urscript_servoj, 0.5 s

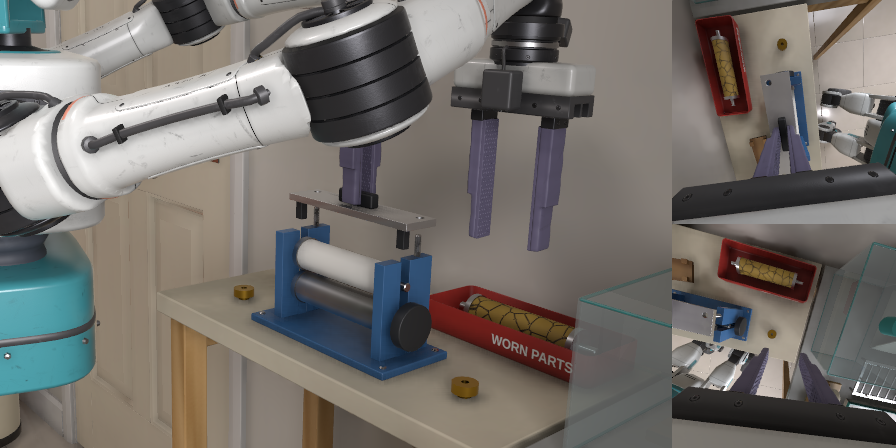R joints 115 48 -93 80 -76 108 -168, 497 -320 1012, 0 0 -100, 36 -93 0, 56. L joints 118 -6 -96 61 118 -96 -7, 455 -76 1007, 0 0 -100, -96 -27 0, 13. Torso joints 256. Base. Camera -11 -968 1201, 43 87 -23, 90 -43 3
servoj([2.0107, 0.8458, -1.6295, 1.3964, -1.3204, 1.8856, -2.9277]) # right
rq_move(143) # right
servoj([2.0603, -0.1010, -1.6688, 1.0605, 2.0655, -1.6808, -0.1288]) # left
rq_move(228) # left
set_torso([0.256])
set_base([0.000, 0.000, 0.0000])

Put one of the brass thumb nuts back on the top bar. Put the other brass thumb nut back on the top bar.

servoj([2.0117, 0.8437, -1.6303, 1.3987, -1.3213, 1.8850, -2.9219]) # right
servoj([2.0466, -0.0946, -1.6720, 1.0841, 2.0551, -1.6647, -0.1160]) # left
rq_move(255) # left
set_base([0.000, 0.000, 0.0001])
